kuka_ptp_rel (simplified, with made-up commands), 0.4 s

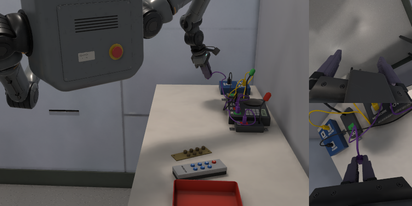R joints 16 120 -60 111 -45 -13 68, 210 -726 924, 0 -46 -89, -48 78 -40, 15. L joints 36 -16 -33 75 17 -114 20, 532 -54 900, 0 0 -100, 0 -100 0, 94. Torso joints 396. Base. Camera -1034 486 1416, 76 -55 -35, -59 -81 -1

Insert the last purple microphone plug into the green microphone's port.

R: PTP_REL {A1 -6.26, A2 -0.52, A3 2.30, A4 -3.59, A5 -5.69, A6 -2.45, A7 -9.84}
R: GRIP(7.8)
